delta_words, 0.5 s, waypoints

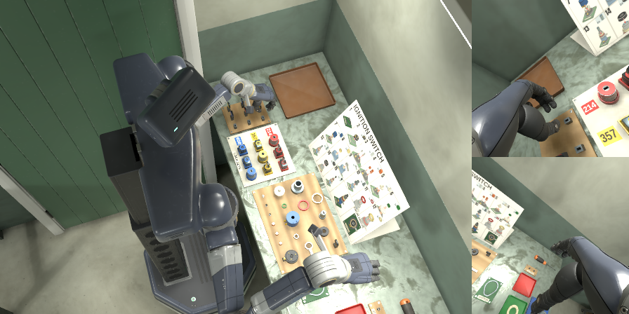R 272 1393 338, 0 100 0, 96 0 29, 96, tips 15 -12 123, 21 106 124, 4 106 125, -13 107 122, -28 104 102. L 72 1750 1057, 1 100 -1, -95 1 -32, 21, tips 15 -29 124, 23 -65 125, 7 -65 125, -10 -41 66, -21 -40 59. Base. Camera 1838, -2 90 44, 100 2 0

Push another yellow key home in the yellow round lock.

R right 0 tipaway 0 L left 14 down 31 away 36 tipleft 1 close 1t500500500i500500500m500500500r500501501l500501501 B500500500
